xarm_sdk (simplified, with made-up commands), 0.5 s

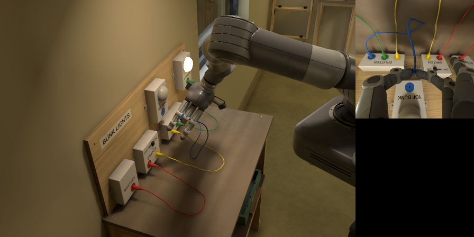R 630 158 188, 40 32 -86, -51 86 8, 6, tips 0 -17 159, 30 95 176, 0 12 160, -30 95 177. Camera -273 885 976, 66 -50 -56, -64 -76 -7
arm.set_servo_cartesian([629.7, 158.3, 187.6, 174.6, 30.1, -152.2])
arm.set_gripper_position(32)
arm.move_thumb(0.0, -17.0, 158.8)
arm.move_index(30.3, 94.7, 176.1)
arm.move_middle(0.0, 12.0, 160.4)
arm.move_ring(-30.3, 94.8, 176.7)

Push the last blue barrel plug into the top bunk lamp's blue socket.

arm.set_servo_cartesian([658.1, 165.3, 190.3, 175.2, 30.1, -154.6])
arm.set_gripper_position(0)
arm.move_thumb(0.0, -3.0, 149.3)
arm.move_index(30.3, 89.5, 178.6)
arm.move_middle(0.0, -9.0, 147.0)
arm.move_ring(-30.3, 91.1, 178.2)
